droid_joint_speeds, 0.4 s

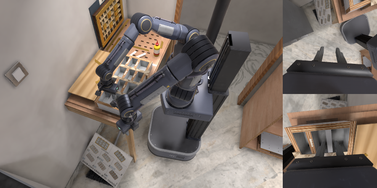R joints -39 73 4 62 -22 60 -24, 469 178 919, 0 -1 -100, 98 -19 0, 31. L joints 77 -3 39 116 -17 55 -65, 279 426 1051, 0 -1 -100, -58 -81 1, 40. Torso joints 583. Base. Camera 151 770 1879, 12 -55 -83, -98 -19 -2

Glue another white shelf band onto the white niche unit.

[0.27, -0.39, -0.02, 0.43, -0.06, -0.10, -0.25, 0.72, 0.00, 0.00, 0.00, 0.00, 0.00, 0.00, 0.00, 0.64, 0.000, 0.000, 0.000, 0.000]
